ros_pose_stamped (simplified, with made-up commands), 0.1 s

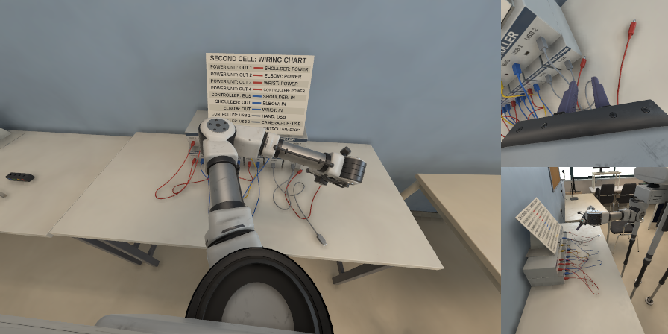R 696 -205 114, 61 13 -78, -21 -92 -32, 27. Base. Head 5 49. Camera 248 7 632, 66 6 -75, 9 -100 0
pose: {position: {x: 0.6959, y: -0.2048, z: 0.1139}, orientation: {x: -0.931, y: 0.153, z: -0.309, w: 0.119}}
gripper: {position: 0.0267}
base: {forward: 0.0000, left: 0.0000, turn_left: 0.000}
head: {pan: 0.090, tilt: 0.849}

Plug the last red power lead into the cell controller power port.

pose: {position: {x: 0.7340, y: -0.2219, z: 0.1098}, orientation: {x: -0.931, y: 0.154, z: -0.310, w: 0.117}}
base: {forward: 0.0002, left: 0.0000, turn_left: 0.000}
head: {pan: 0.088, tilt: 0.849}
